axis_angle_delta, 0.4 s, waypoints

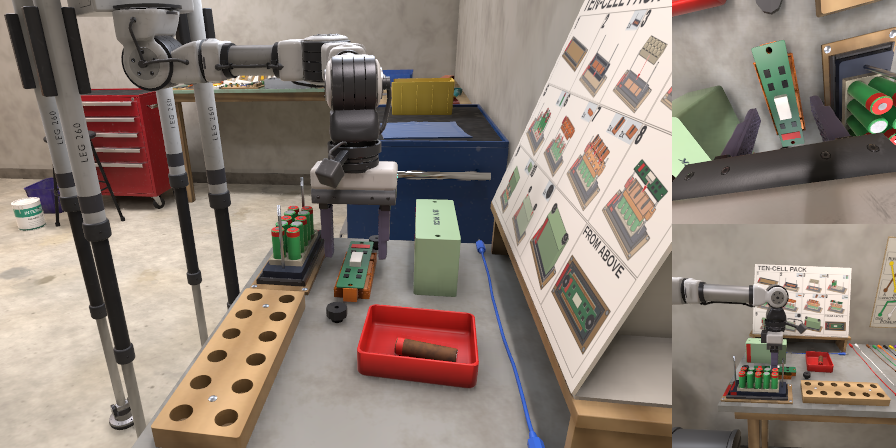R 820 30 47, 0 0 -100, -75 -66 0, 64. Camera 1273 -373 327, -72 59 -37, 64 77 -3

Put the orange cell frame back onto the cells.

position: 0.0 0.0 -3.1; rotation: -0.28 -0.60 -0.75 0.1
